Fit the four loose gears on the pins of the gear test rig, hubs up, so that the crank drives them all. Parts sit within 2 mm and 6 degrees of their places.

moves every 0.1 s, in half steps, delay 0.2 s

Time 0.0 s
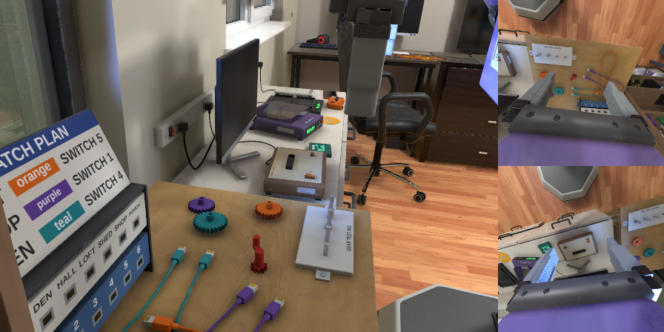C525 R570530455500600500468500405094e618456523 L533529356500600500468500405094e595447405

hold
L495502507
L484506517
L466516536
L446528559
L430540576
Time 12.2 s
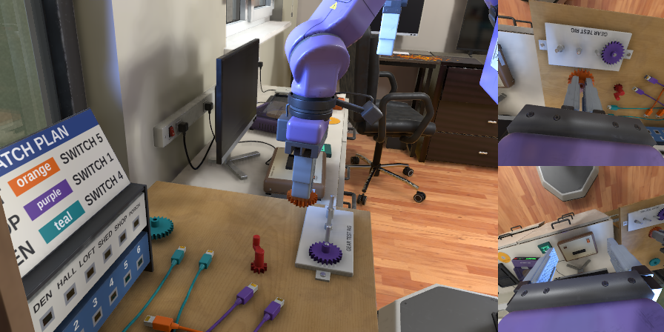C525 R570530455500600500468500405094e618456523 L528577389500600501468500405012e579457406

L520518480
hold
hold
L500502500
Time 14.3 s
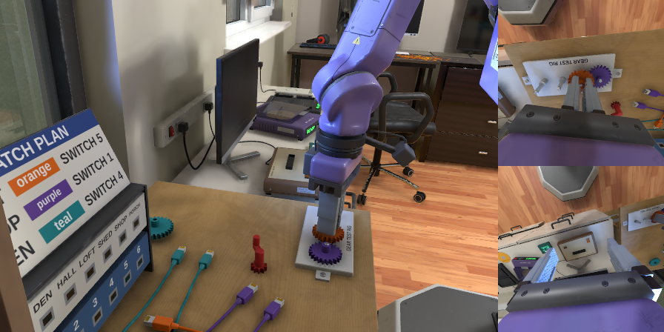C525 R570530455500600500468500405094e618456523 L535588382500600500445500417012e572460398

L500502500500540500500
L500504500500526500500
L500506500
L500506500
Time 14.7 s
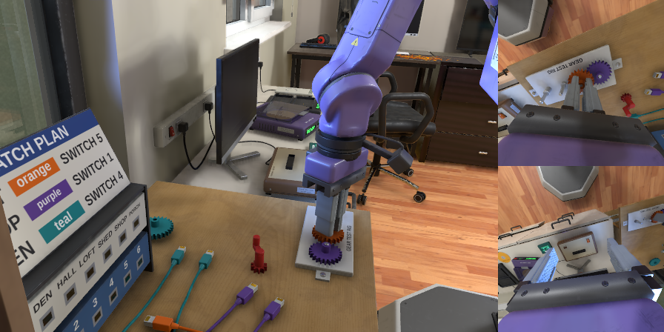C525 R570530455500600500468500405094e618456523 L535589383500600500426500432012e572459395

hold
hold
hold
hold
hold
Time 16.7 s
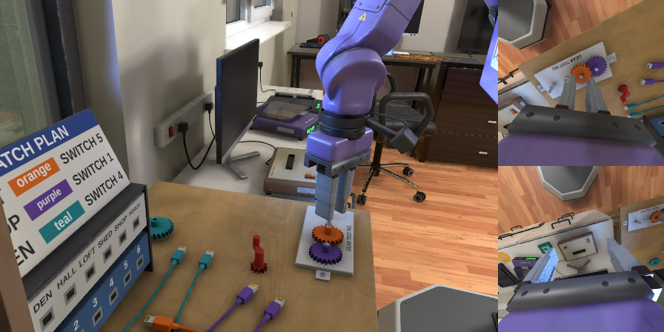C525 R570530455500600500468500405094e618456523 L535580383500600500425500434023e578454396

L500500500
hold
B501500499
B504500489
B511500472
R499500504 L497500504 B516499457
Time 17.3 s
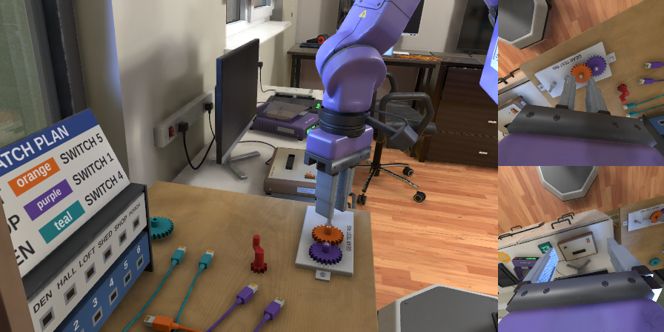C525 R570530456500600500468500405094e618456523 L535580383500600500425500434023e577454397

B517499455
B513500467
hold
L505498493
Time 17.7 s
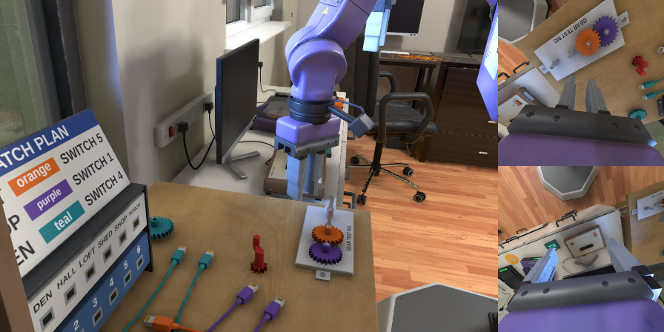C525 R566530469500600500457500410094e622456530 L523580401501600500417500444023e567454410

R503498493
hold
hold
hold
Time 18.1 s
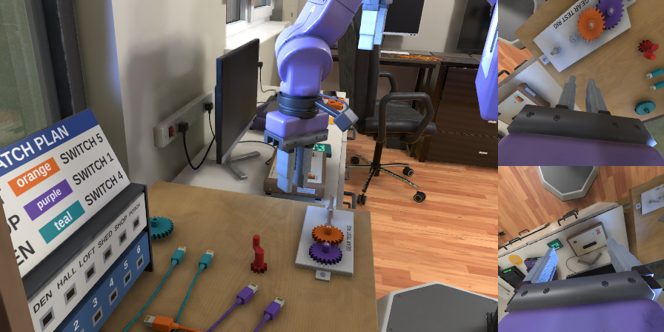C525 R567529469500600500456500410094e622456530 L522580401500600500417500444023e567454410

hold
hold
L500500500
hold
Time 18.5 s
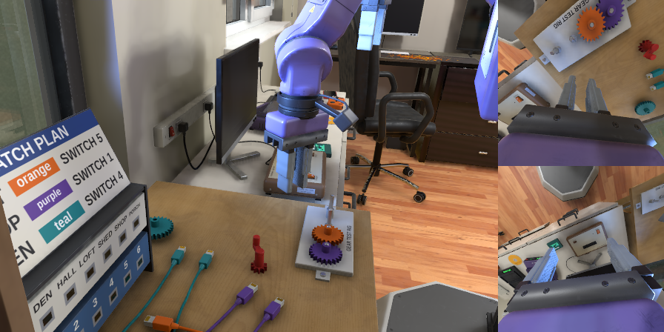C525 R566530469500600500456500410094e622456530 L522580402500600500417500444023e567454409

hold
hold
L498500500
L486500497
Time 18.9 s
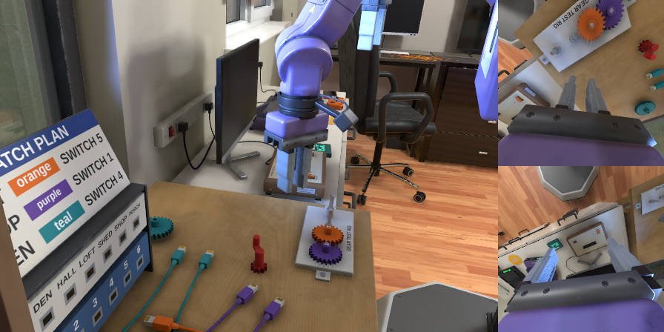C525 R566530470500600500456500410094e622456530 L522580402500600500417500444023e567454409

L469500492
L440498484500496500500
L413498477500494500519
L389498472500492500500
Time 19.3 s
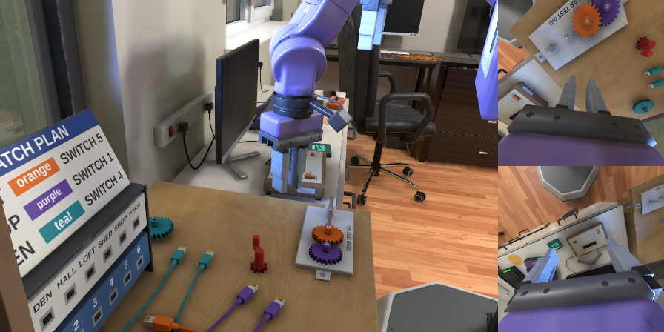C525 R567530470500600500456500410094e622456530 L517580401501600500417500444023e564456409

L377498470500492500500
L374498469500492500500
L374498469500492502500
L374500467500492502500
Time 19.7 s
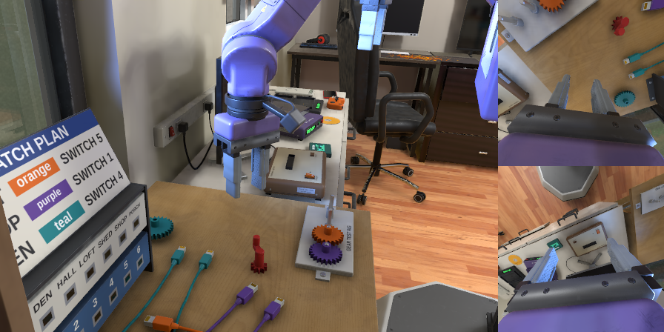C525 R566530470500600500456500410094e622456530 L497580396501600500420501440042e554465406

L376502468500492502500
L387508472500490502500
L403514477500492502500
L432518485500494502500
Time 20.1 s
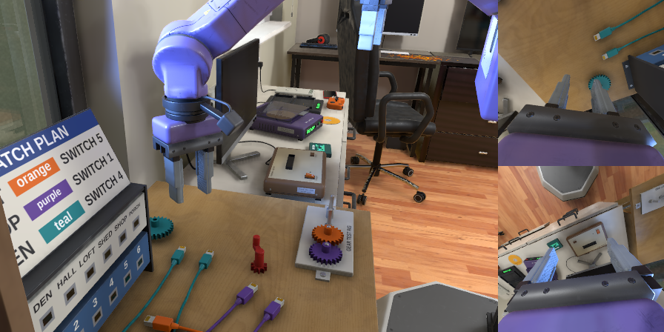C525 R566530470500600500456500410094e622456530 L475580390501600500423501436042e544479401

L459518490500496502500
L482512497
L494506499
hold
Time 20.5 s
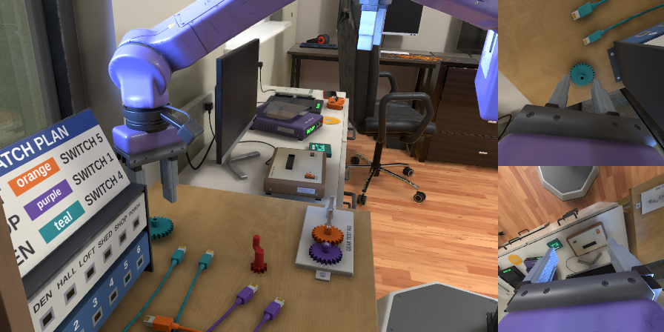C525 R566530470500600500456500410094e622456530 L466583388501600500425500434042e540490398

hold
L500512500
L500524502500500500481
L500538502
L498540502e493530505
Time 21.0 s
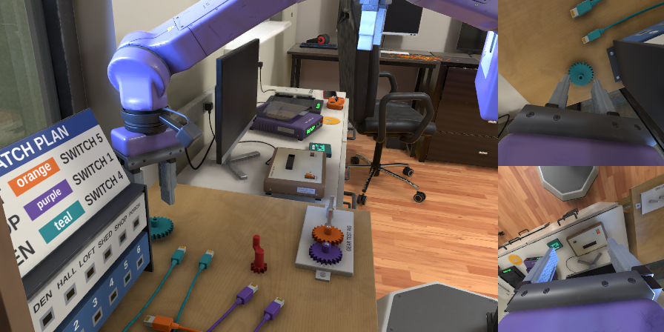C525 R566530470500600500456500410094e622456530 L466584388500600500425500433040e539491398

L500536500e495526505
L500524500e498516502
Le498508502
L500504500
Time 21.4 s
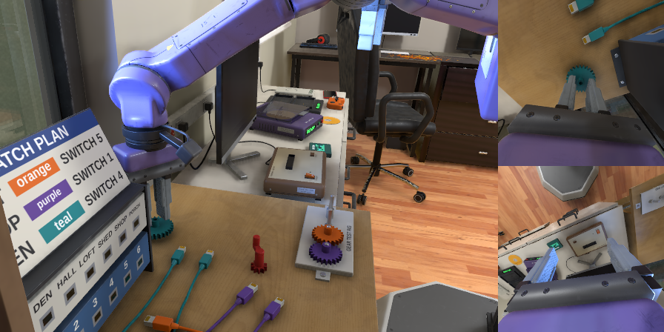C525 R566530470500600500456500410094e622456530 L466591388501600500425500433023e538496399

hold
L500500500500500500477
hold
hold
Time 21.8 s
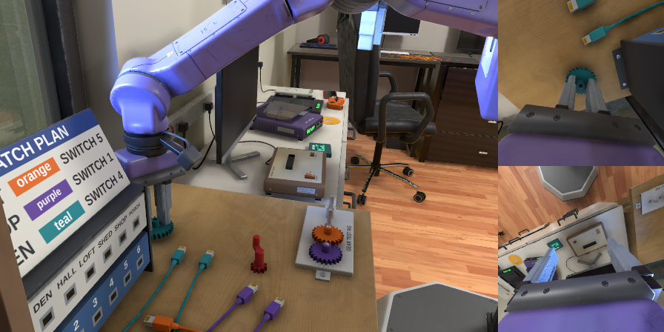C525 R566530470500600500456500410094e622456530 L465592388501600500425500433023e538496399

hold
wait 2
L502486500
L506474499
L534462503
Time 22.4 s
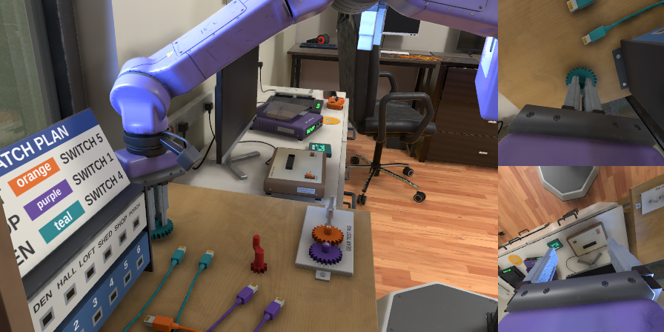C525 R566530470500600500456500410094e622456530 L465592388501600500425500433011e538496399

L566458505
L598458507
L615464506
L623470506e559402522
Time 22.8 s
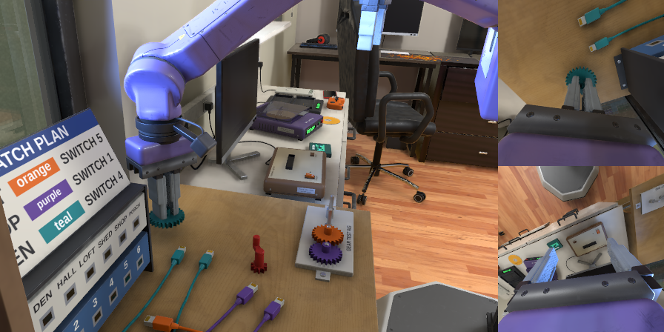C525 R566530470500600500456500410094e622456530 L475585389500600500425500433011e543482401

L625474506e561412520
L625476506e564420517
L625478506e565426511
L627480508e566434507
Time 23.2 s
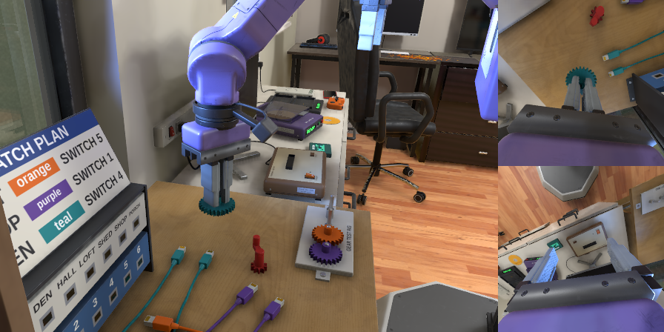C525 R566530470500600500456500410094e622456530 L496580390500600500425500433011e554465404

L627484508e568440505
L627486508e569446503
L623490508e565452501
L611494505e555460499
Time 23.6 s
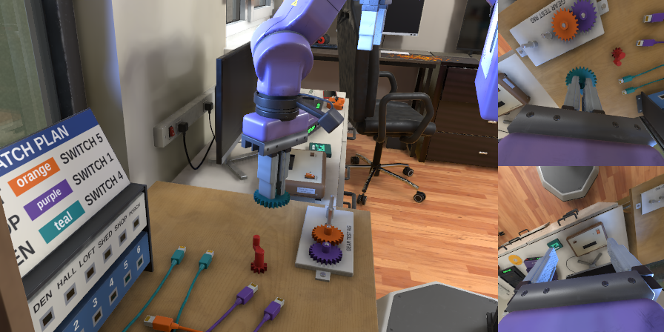C525 R566530470500600500456500410094e622457530 L518577391500600500425500433011e566454405

L595500506e544472496
L566508505e524486494
L538514503e505496495
L516512501e496502497
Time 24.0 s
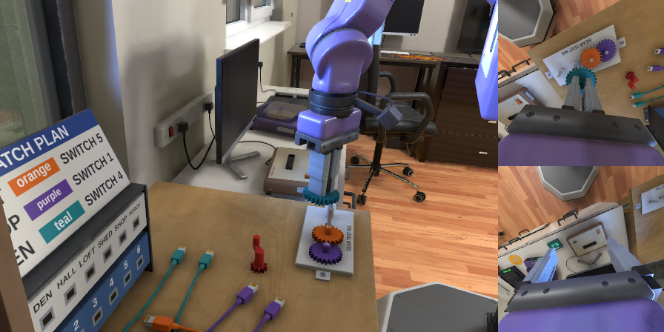C525 R567530470500600500456500410094e622456530 L535577392500600500425500433011e574448404

hold
hold
hold
L500504500
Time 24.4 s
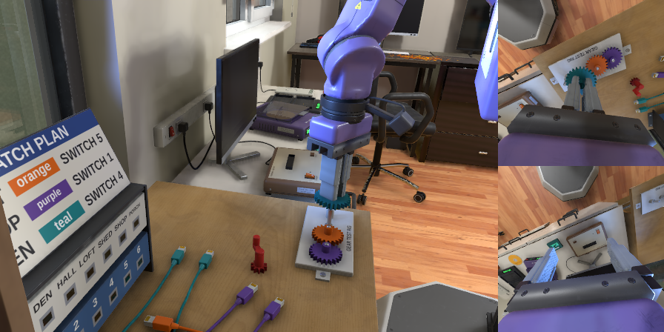C525 R566530470500600500456500410094e622456530 L537578392501600500425500433011e574448404

L500508498
L500512500
L500514500
L500518500
L502522500
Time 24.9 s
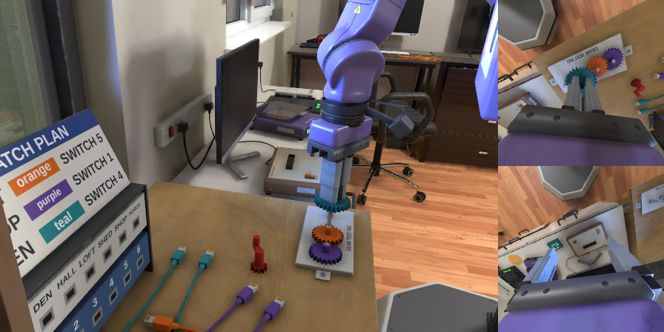C525 R566530470500600500456500410094e622456530 L537580392501600500425500433011e572449403

L502524500
L500524500500502500500
L500520500500512500500
L500514500500524500500
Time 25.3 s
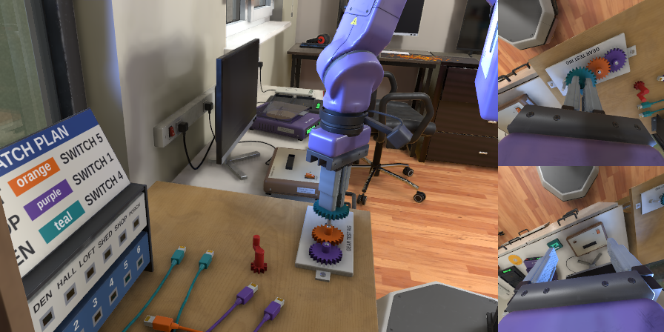C525 R566530470500600500456500410094e622456530 L537584392500600500425500434011e568452402

L502506500500536500500
L502502500500544500500
L502502500500546500500
L502502500500546500500
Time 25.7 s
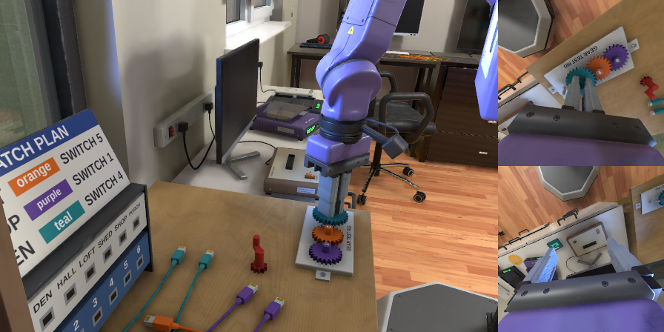C525 R566530470500600500456500410094e622456530 L537586392500600500414500449011e567452399

L500502498500544500500
L500502498500540500500
L500504498500526500500
L500508498
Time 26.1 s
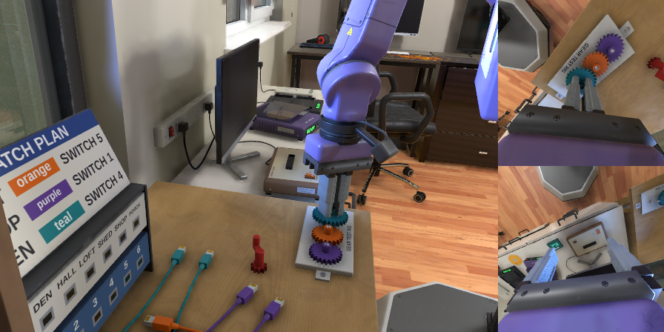C525 R566530470500600500456500410094e622456530 L537586392500600500403500474011e566453396

L500508498498504500500
hold
hold
hold
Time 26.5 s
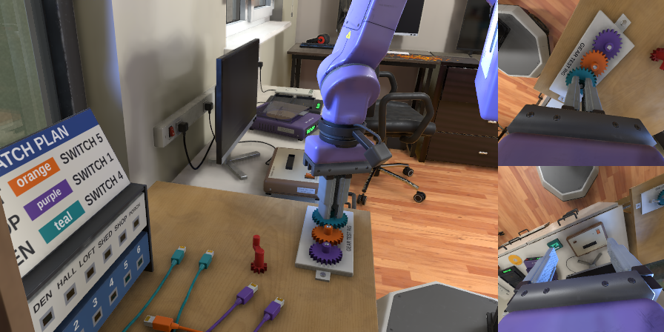C525 R566530470500600500456500410094e622456530 L537587392500600500402500480011e565453396

hold
hold
hold
L500500498500500500512
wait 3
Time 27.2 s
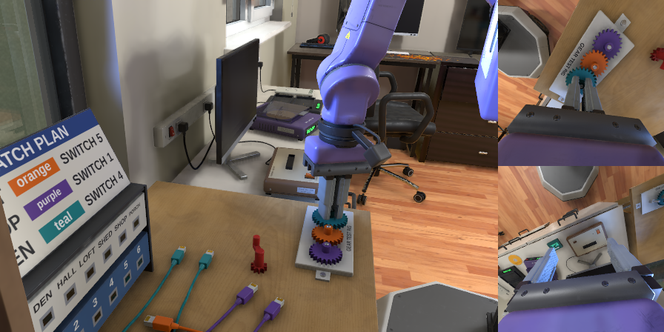C525 R566530470500600500456500410094e622456530 L538588392500600500402500480023e565453396

L500498502500498500500
L500488502
L496474497500498500519
L479458482500498500500
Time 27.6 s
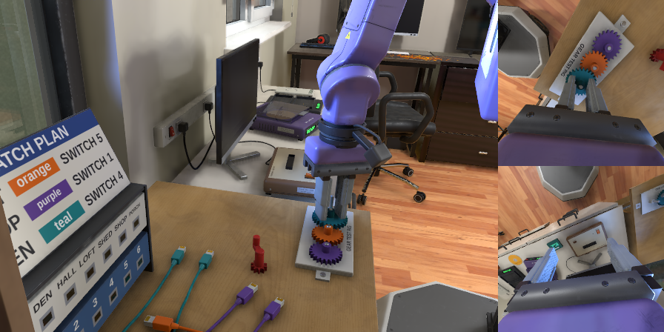C525 R566530470500600500456500410094e622456530 L538587392501600500402500480023e565453396

L458450465500496500500e524484494
L433458444500494500500e503498484
L416474431500492500500e481514474
L405490422500492500500e462528464
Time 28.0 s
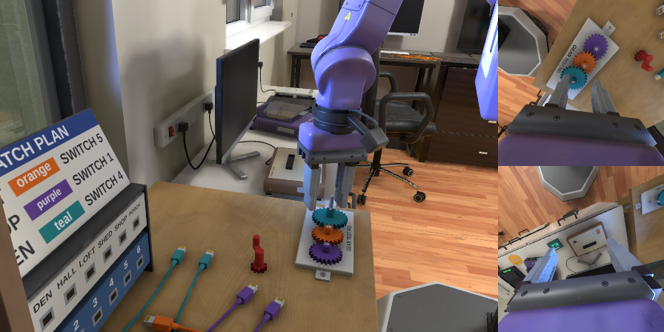C525 R567530470500600500456500410094e622456530 L531579387500600500403500478042e569450395

L406500420500492500500e454536463
L415506426500494500500
L429512437500494502500
L449516457500494502500
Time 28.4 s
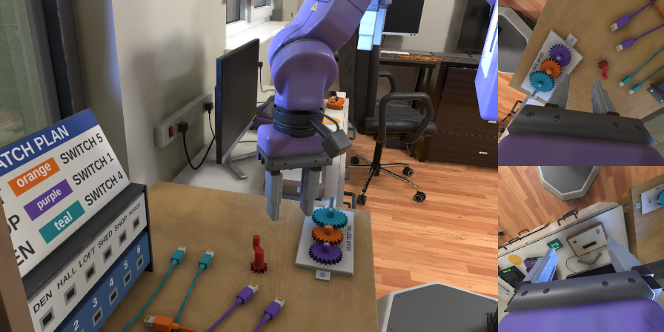C525 R566530469500600500456500410094e622456530 L515579373501600500404501473042e562456388

L470518474
L486512489
hold
hold
